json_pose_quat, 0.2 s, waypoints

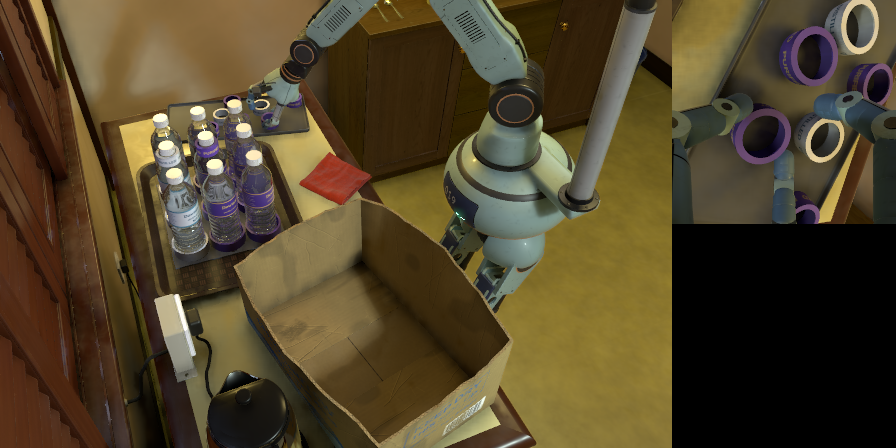R 472 -373 37, 39 -33 -86, -24 -94 25, 53, tips 0 -35 146, 29 17 146, -30 18 147. Base. Camera 847 907 1021, -28 -62 -73, -91 41 0
{"arm": {"position": [0.472, -0.373, 0.037], "rotation": [0.151, 0.960, -0.092, 0.216], "gripper": 0.053, "thumb": [0.000, -0.035, 0.146], "index": [0.029, 0.017, 0.146], "middle": [-0.030, 0.018, 0.147]}, "base": [0.000, 0.000, 0.000]}

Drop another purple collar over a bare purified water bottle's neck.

{"arm": {"gripper": 0.049, "thumb": [0.000, -0.033, 0.145], "index": [0.026, 0.016, 0.145], "middle": [-0.026, 0.016, 0.146]}}
